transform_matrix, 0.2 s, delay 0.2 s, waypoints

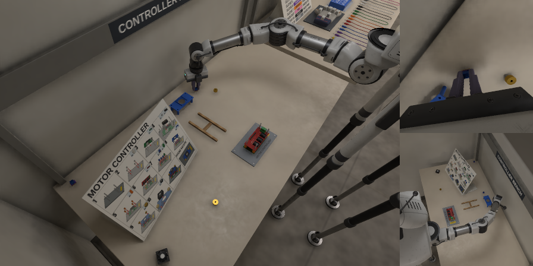R 864 221 23, 1 0 -100, -51 -86 -1, 13. Base. Camera 302 909 900, 34 -45 -83, -78 -63 2
matrix: 0.858 -0.513 0.011 0.864 -0.513 -0.859 0.000 0.221 0.009 -0.005 -1.000 0.023; gripper: 0.013
base: 0.000 0.000 0.000

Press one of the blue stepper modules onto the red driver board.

matrix: 0.859 -0.512 0.002 0.864 -0.512 -0.859 -0.002 0.221 0.002 0.001 -1.000 0.043; gripper: 0.000
